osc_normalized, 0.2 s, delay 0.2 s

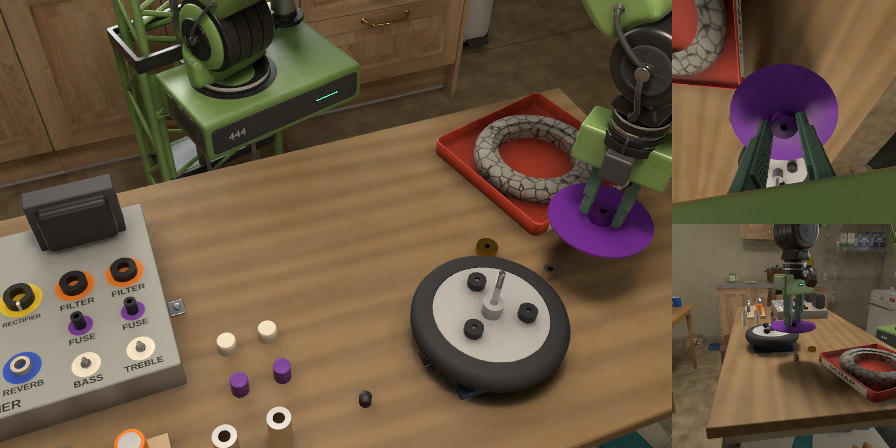R 808 131 131, 0 0 -100, 95 32 0, 31. Base. Camera 1106 -507 769, -55 40 -73, 58 81 0

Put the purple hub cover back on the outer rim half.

[0.001, -0.295, 0.071, -0.007, 0.008, 0.193, 0.99, 0.000, 0.000, 0.000]
